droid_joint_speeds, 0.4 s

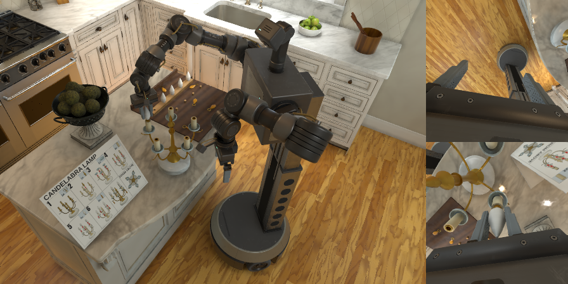R joints 115 6 -118 74 -70 33 -132, 602 -100 316, -2 5 -100, 94 33 0, 30. L joints 159 50 -131 131 -78 41 160, 360 361 441, 0 0 -100, 0 -100 0, 110. Torso joints 919. Base. Camera 582 1066 1341, -17 -67 -73, -98 21 4

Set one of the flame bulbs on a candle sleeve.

[-0.01, -0.01, 0.00, -0.01, 0.01, 0.00, 0.00, 0.78, 0.00, 0.00, 0.00, 0.00, 0.00, 0.00, 0.00, 0.00, 0.000, 0.000, 0.000, 0.000]
